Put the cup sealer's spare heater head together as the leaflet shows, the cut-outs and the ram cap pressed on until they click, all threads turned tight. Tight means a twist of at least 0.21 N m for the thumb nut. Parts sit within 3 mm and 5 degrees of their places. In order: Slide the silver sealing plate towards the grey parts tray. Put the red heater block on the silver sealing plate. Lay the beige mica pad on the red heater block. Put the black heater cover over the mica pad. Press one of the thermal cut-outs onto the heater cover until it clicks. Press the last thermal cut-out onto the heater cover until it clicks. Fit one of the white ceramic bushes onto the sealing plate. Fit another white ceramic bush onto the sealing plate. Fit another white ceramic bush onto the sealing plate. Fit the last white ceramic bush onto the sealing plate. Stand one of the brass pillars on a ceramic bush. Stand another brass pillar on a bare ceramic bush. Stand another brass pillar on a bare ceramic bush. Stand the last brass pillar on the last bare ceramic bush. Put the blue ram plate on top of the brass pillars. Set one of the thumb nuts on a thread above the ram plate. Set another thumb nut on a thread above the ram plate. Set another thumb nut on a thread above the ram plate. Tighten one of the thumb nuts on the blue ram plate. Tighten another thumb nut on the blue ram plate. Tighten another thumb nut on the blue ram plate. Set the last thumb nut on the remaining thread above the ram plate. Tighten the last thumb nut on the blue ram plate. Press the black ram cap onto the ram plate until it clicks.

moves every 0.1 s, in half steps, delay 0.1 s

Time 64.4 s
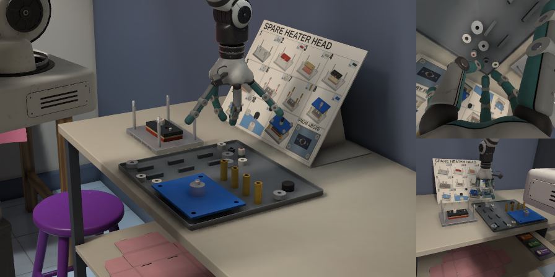C520 R515632640500600500480500598022t500481646i611464631m511515647r489515646l388464629e465494595

R525528478502530500500
R517530483500522500500
R509530489500512500500
R504518494500506500500
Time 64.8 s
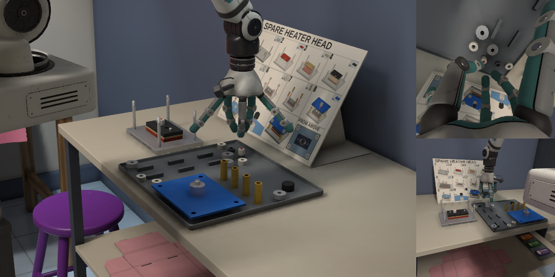C520 R520639637500600500500500600022t500481646i611464631m511515647r489515646l388464629e469499595

hold
R500498498
hold
hold
hold
